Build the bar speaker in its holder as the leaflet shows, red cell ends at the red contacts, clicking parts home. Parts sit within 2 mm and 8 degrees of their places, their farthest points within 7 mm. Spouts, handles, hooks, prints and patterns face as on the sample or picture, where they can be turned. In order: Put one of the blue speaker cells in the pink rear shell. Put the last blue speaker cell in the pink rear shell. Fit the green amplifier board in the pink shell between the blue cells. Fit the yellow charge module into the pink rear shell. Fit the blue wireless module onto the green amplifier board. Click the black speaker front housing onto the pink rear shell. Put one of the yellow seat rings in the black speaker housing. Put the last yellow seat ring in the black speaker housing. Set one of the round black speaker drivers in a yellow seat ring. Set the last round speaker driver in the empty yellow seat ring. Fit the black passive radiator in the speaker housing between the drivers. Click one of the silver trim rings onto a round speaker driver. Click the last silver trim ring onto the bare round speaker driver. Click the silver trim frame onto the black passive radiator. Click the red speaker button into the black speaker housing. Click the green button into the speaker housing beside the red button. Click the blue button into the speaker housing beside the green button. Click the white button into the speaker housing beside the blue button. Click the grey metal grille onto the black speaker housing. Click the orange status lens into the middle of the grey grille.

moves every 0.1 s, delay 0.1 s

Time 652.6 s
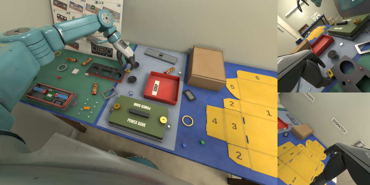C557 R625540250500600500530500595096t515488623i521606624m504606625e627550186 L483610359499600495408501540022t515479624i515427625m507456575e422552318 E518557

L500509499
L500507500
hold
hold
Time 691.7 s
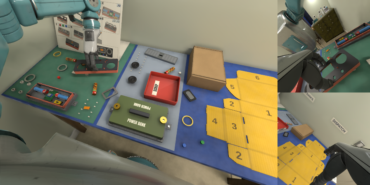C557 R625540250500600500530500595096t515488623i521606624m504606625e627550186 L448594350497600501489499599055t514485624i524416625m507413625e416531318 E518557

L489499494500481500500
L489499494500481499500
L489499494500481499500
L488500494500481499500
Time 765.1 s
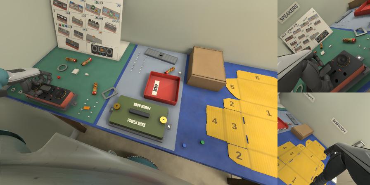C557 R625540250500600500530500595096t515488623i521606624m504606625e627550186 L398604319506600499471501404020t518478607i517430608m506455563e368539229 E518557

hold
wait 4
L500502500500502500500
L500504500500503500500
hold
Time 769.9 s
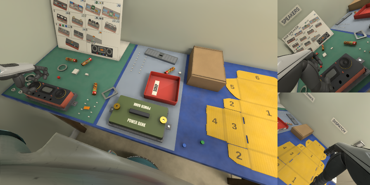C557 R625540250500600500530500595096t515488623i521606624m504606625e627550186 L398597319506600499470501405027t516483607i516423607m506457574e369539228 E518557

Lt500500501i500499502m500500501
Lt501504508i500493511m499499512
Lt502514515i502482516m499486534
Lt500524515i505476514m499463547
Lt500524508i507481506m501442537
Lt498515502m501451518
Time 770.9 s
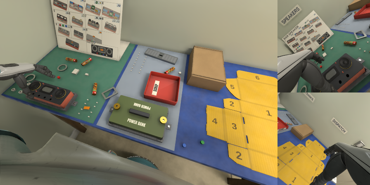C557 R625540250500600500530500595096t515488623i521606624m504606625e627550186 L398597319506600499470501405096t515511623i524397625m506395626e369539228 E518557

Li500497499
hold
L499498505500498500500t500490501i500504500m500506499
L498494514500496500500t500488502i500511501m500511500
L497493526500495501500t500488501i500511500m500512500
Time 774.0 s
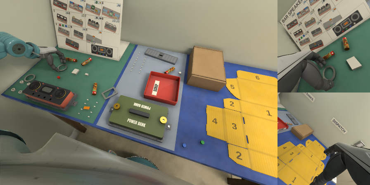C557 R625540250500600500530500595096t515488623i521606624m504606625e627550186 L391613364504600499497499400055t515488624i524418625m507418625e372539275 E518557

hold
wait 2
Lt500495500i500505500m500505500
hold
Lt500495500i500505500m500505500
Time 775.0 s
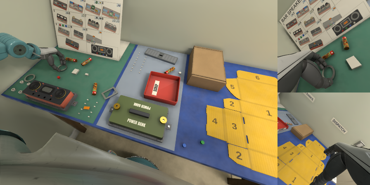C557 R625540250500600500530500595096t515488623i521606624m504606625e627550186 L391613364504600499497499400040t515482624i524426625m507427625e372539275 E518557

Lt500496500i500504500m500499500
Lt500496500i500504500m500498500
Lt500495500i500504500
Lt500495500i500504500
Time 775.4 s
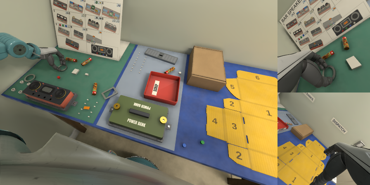C557 R625540250500600500530500595096t515488623i521606624m504606625e627550186 L391613364504600499497499400034t515478625i524431625m507427625e372539275 E518557

Lt500496499i500501500m500503499
Lt501488497i499505498m500507498
Lt501481495i499508498m499510498
Lt502480495i499509498m499509498
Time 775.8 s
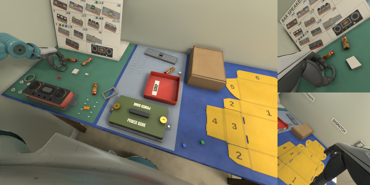C557 R625540250500600500530500595096t515488623i521606624m504606625e627550186 L391613364504600499497499400033t515478624i524430625m507428625e372539275 E518557

hold
Lm500509497
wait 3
L500500500
L500499500
L500498500
hold
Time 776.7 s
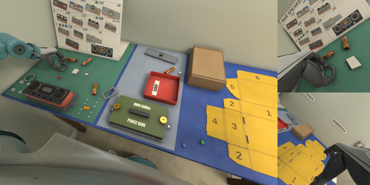C557 R625540250500600500530500595096t515488623i521606624m504606625e627550186 L391613364504600499497499400033t515478625i524431625m506428625e372539275 E518557

L500498501
L500497501
L500496500
L500495500
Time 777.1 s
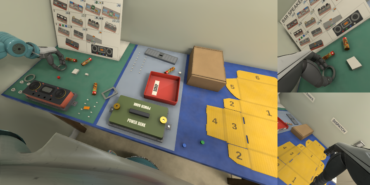C557 R625540250500600500530500595096t515488623i521606624m504606625e627550186 L391612364504600499497499400033t515478625i524431625m506428625e372539275 E518557

L500494500
hold
hold
hold
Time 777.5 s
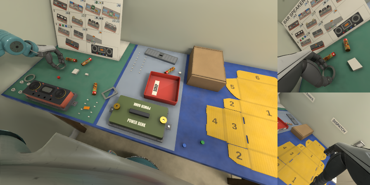C557 R625540250500600500530500595096t515488623i521606624m504606625e627550186 L391610364504600499497499400033t515478625i524431625m506428625e371539274 E518557

L500489500
L500477498
L498466490
L495463480
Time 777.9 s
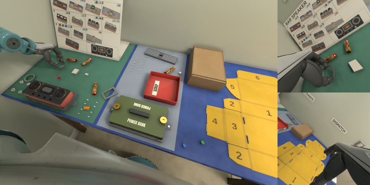C557 R625540250500600500530500595096t515488623i521606624m504606625e627550186 L391606364504600499497499400033t515478625i524431625m506428625e371538272 E518557

L491471466e489501461
L488483455500500500500e490504451
L487493449e493504447
L487499449e497503447
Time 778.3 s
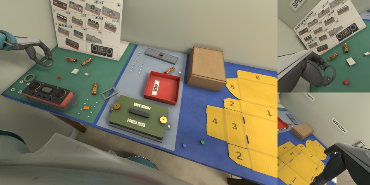C557 R625540250500600500530500595096t515488623i521606624m504606625e627550186 L388593351503600500497500400033t515478625i524431625m506428625e367538257 E518557

L489502454500500500500
L490503460
L492505468
L494509475
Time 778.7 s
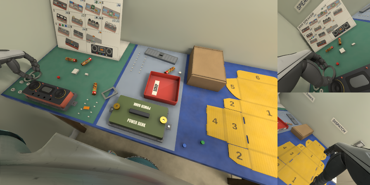C557 R625540250500600500530500595096t515488623i521606624m504606625e627549186 L383593331503600501497501400033t515478625i524431625m506428625e367538236 E518557

L496511486
L498510494
L499507498
hold
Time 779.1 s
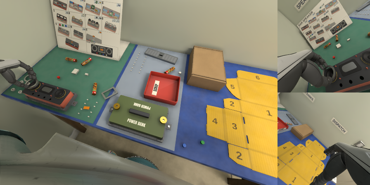C557 R625540250500600500530500595096t515488623i521606624m504606625e627549186 L382597324503600500497500400033t515478625i524431625m506428625e368538229 E518557

hold
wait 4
L500503501
L500505501501500500500e500505500
L500504500
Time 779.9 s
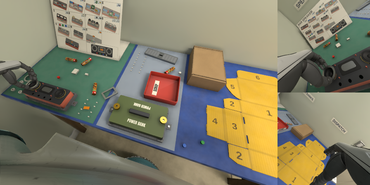C557 R625540250500600500530500595096t515488623i521606624m504606625e627549186 L382598324503600500497500400033t515478625i524431625m506428625e368538230 E518557

hold
hold
hold
L500500501
L500501501
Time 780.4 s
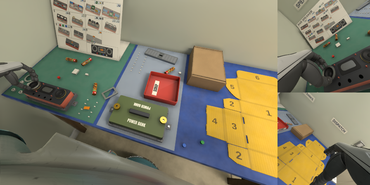C557 R625540250500600500530500595096t515488623i521606624m504606625e627550186 L382600324503600501497501400033t515478625i524431625m506428625e368540229 E518557

L501502501
L501503500
L500503500
L500503500
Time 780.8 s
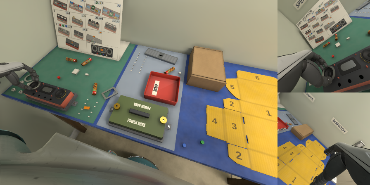C557 R625540250500600500530500595096t515488623i521606624m504606625e627550186 L382601325503600501498501400033t514478625i524431625m506428625e368540230 E518557

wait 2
L500504500
L500506500
L500508500499500500500
L500509500
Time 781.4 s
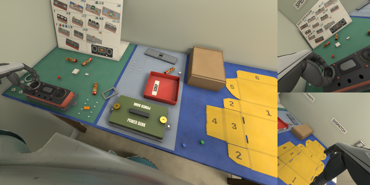C557 R625540250500600500530500595096t515488623i521606624m504606625e627550186 L382601325503600501498501400033t514478625i524431625m506428625e368540230 E518557

L500511500
L500513499498500500500
hold
hold
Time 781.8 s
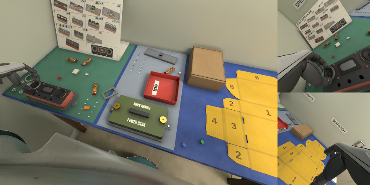C557 R625540250500600500530500595096t515488623i521606624m504606625e627550187 L382601326503600501498501400033t514479625i524432625m506429625e368540232 E518557

L499514498
L498516498
hold
hold
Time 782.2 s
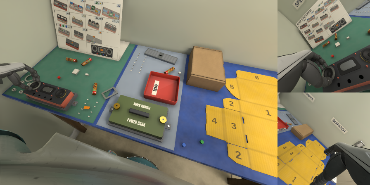C557 R625540250500600500530500595096t515488623i521606624m504606625e627550187 L381602326503600500498501400033t513479624i524432625m506429625e368539232 E518557

hold
L500507499499500500500t503481495i499506498m500507498
L500500500500500500500t503490498i499500499m500501499
L501499500t502501499i500494500m500496500
L501498500t502505500i500492501m500494501
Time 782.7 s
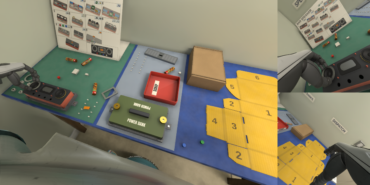C557 R625540250500600500530500595096t515488623i521606624m504606625e627550186 L382601325503600500497500400033t513478624i524432625m506429625e368539231 E518557

L501494501t502506500i500492501m500494501
L500490500
L499487500t500502500i500499500m500499500e501502498
L499486500
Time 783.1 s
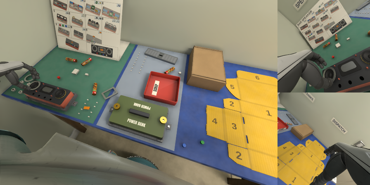C557 R625540250500600500530500595096t515488623i521606624m504606625e627550186 L382599325503600501497501400045t515483624i524423625m506423625e368539230 E518557

L500491500
hold
L500500500t500499500
hold
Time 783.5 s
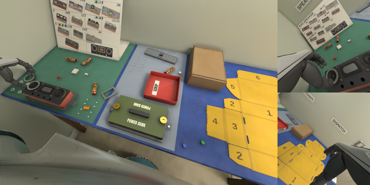C557 R625539250500600500530500595096t515488623i521606624m504606625e627549186 L382594325503600501497501400046t515484624i524423626m506423625e368538229 E518557

hold
L492500507t500505500i500495500m500495500
L482500514
L473500522m500496500
L466501527
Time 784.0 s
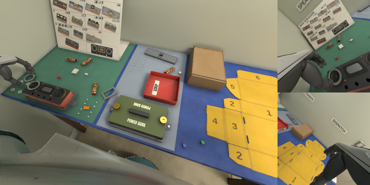C557 R625539250500600500530500595096t515488623i521606624m504606625e627549186 L378594327503600500497500400052t515486624i524420626m507419625e368538232 E518557

L463502529
L463504529499500500500e498505533
L467510526
L474517520
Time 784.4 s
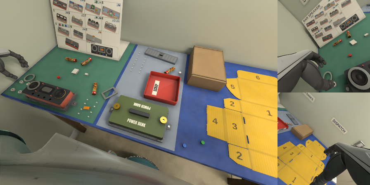C557 R625540250500600500530500595096t515488623i521606624m504606625e627549186 L364595339504600500497500400054t515488624i524418625m507418625e366539244 E518557

L484522512
L492522506
L497518502
L499513500
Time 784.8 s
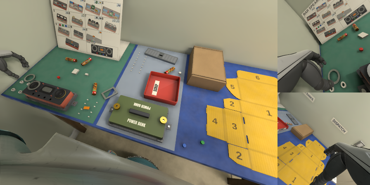C557 R625540250500600500530500595096t515488623i521606624m504606625e627550186 L356604345504600499497499400055t515488624i524418625m507418625e367540253 E518557

L500507500
hold
hold
hold
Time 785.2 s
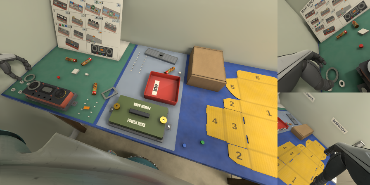C557 R625540250500600500530500595096t515488623i521606624m504606625e627550186 L356607345503600499497499400055t515488624i524418625m507418625e367541254 E518557

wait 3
L500505500
L501509500
L501511501
L500512501
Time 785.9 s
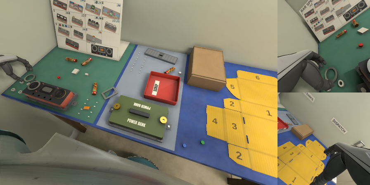C557 R625540250500600500530500595096t515488623i521606624m504606625e627550186 L356610345504600499497499400055t515488624i524418625m507418625e367541255 E518557

L500510500
L501507500
hold
L500502500
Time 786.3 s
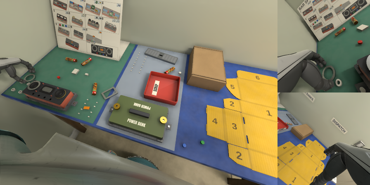C557 R625540250500600500530500595096t515488623i521606624m504606625e627550186 L356613345503600499497499400055t515488624i524418625m507418625e367541256 E518557

hold
L500500500
hold
Lt500494500i500505500m500505500
hold
Lt500494500i500505500m500505500
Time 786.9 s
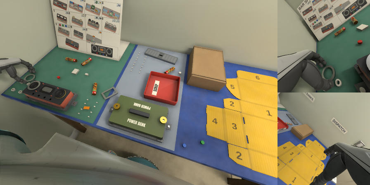C557 R625540250500600500530500595096t515488623i521606624m504606625e627550186 L356613345503600499497499400053t515487624i524419626m507419625e367541256 E518557

Lt500496500i500505500m500505500
Lt500497500i500505500m500505500
Lt500501500i500505500m500505500
Lt500501500i500501500m500501500
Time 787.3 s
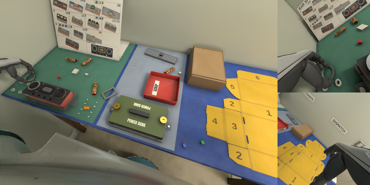C557 R625540250500600500530500595096t515488623i521606624m504606625e627550186 L356613345503600499497500400041t515482624i524426626m506425625e367541256 E518557

Lt500494499i500503499m500502499
hold
Lt500493499i500503499m500503499
Lt500495500i500502500
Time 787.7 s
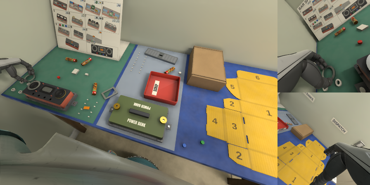C557 R625540250500600500530500595096t515488623i521606624m504606625e627550186 L356613345503600499497499400036t515479624i524429625m506428625e367541256 E518557

Lt500495500i500502500m500503500
Lt500494499i499502500m500504499
Lt500493499i499503500
L500500500t500492499m500505499
Lt501491498
L500499500t501490498i500504499
Lt501489498m500506498
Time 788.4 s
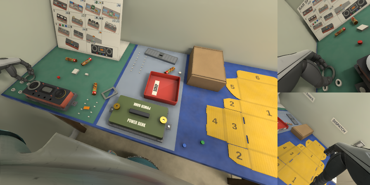C557 R625540250500600500530500595096t515488623i521606624m504606625e627550186 L356613345503600499497500400033t515478624i524430625m506428625e367541256 E518557

L500498500
L500498500
L500497500
L500496500
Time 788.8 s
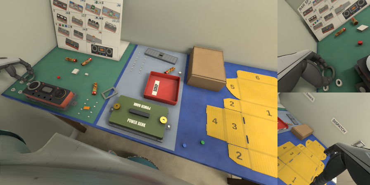C557 R625540250500600500530500595096t515488623i521606624m504606625e627550186 L356612345503600499497499400033t515478624i524431625m507428625e367541256 E518557

L500495500
L500495500
L500497500
hold
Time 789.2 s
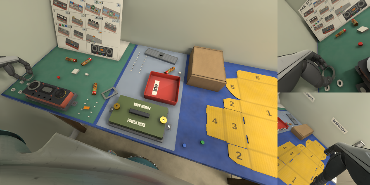C557 R625540250500600500530500595096t515488623i521606624m504606625e627550186 L356610345503600499497500400033t515478624i524431625m507428625e367541255 E518557

hold
L500487500
L502474499
L508466496500502500500e499500486
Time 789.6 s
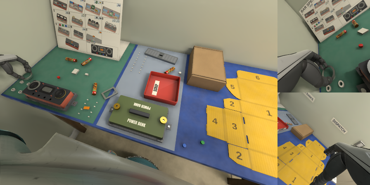C557 R625540250500600500530500595096t515488623i521606624m504606625e627550186 L356607345503600500497500400033t515478624i524431625m507428625e367540254 E518557

L516464492500505500500
L522471488500511500500
L526483485500516500500t501486497i499505499m499507498
L531492483500519499500t501484496i499506498m499508497
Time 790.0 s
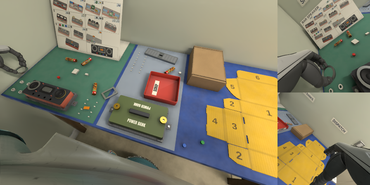C557 R625540250500600500530500595096t515488623i521606624m504606625e627550186 L363594341503600499486500401033t515478624i524431625m507428625e366540248 E518557

L535497482500520499500t501483496i499507498m499509497
L538500481500520500500m500509497
L538501480500519500500e501507488
L538500479500519499500
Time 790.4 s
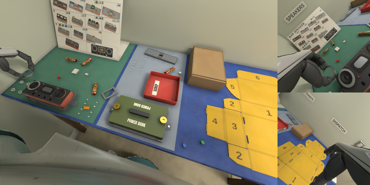C557 R625540250500600500530500595096t515488623i521606624m504606625e627549186 L378593334502600499459500409033t515478624i524431625m506428625e366540243 E518557

L538500480500520499500
L538500480500520500500
L537501480499519500500
L537500480499519499500t501485497i499506499m500508498
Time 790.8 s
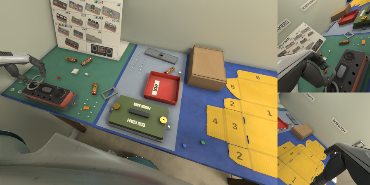C557 R625539250500600500530500595096t515488623i521606624m504606625e627549186 L394592325502600499435500424033t515478624i524431625m506428625e367542239 E518557

L536500481500519499500t501487497i499505499m500507498
L532502483500517500500t501488497e500504503
L526504486500515500500m500506498
L521506489500512499500t501489498i499505499
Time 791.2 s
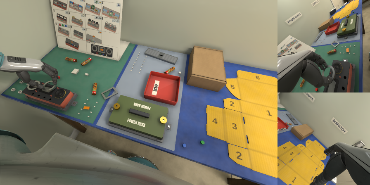C557 R625540250500600500530500595096t515488623i521606624m504606625e627550186 L409593318501600498418500443033t515478624i524431625m506428625e367543239 E518557

L517509491500508499500
L510510495500504500500
L504511498
L501507499
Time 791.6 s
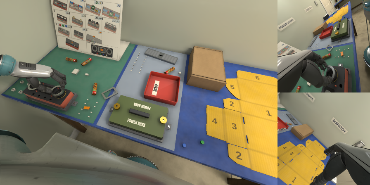C557 R625540250500600500530500595096t515488623i521606624m504606625e627550186 L415597315501600498412500452033t516478624i524431625m506428625e367543240 E518557

hold
L500500500
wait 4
L500503500
L500506500501500500500
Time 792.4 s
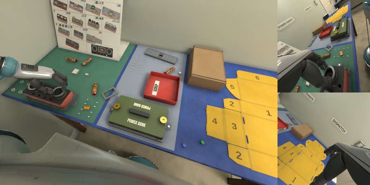C557 R625540250500600500530500595096t515488623i521606624m504606625e627550186 L415598315502600498412500452033t516478624i524431625m506428625e367543241 E518557

hold
hold
hold
L500501499
hold
